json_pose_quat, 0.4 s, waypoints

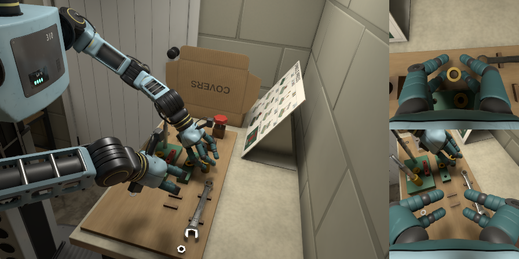R 482 -155 992, 37 68 -64, 88 -48 0, 29, tips 19 -22 108, 19 23 109, -19 23 109, -19 -23 109. L 584 24 908, 62 -17 -76, -26 -97 0, 18, tips 19 17 131, 19 -17 131, -19 -20 132, -19 19 132. Base. Camera 563 -669 1443, -4 85 -52, 99 9 7
{"right": {"position": [0.482, -0.155, 0.992], "rotation": [0.218, -0.779, -0.461, -0.366], "gripper": 0.029, "thumb": [0.019, -0.022, 0.108], "index": [0.019, 0.023, 0.109], "middle": [-0.019, 0.023, 0.109], "ring": [-0.019, -0.023, 0.109]}, "left": {"position": [0.584, 0.024, 0.908], "rotation": [0.045, 0.931, -0.122, 0.341], "gripper": 0.018, "thumb": [0.019, 0.017, 0.131], "index": [0.019, -0.017, 0.131], "middle": [-0.019, -0.020, 0.132], "ring": [-0.019, 0.019, 0.132]}, "base": [0.000, 0.000, 0.000]}

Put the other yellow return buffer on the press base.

{"right": {"gripper": 0.030, "thumb": [0.019, -0.023, 0.110], "index": [0.019, 0.024, 0.109]}, "left": {"position": [0.585, 0.024, 0.907], "rotation": [0.046, 0.931, -0.122, 0.341], "middle": [-0.019, -0.014, 0.131], "ring": [-0.019, 0.013, 0.130]}}
